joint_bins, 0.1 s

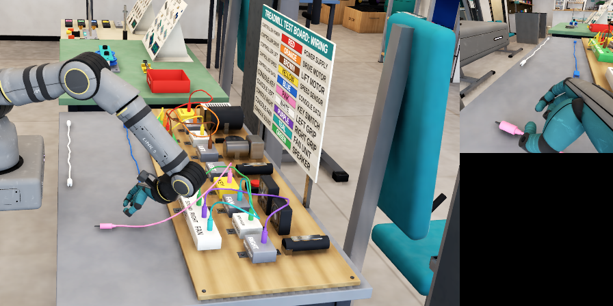R joints 28 63 2 74 19 93 -105, 363 -100 849, -68 4 -73, 6 100 0, 11, tips 14 23 91, 14 56 91, 5 37 63. Torso joints 576. Base. Camera 242 -1388 1542, 26 89 -38, 97 -25 7

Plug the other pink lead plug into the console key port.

129 128 128 133 127 124 126 32 128 128 128 128 128 128 128 128 128 128 128 128 128
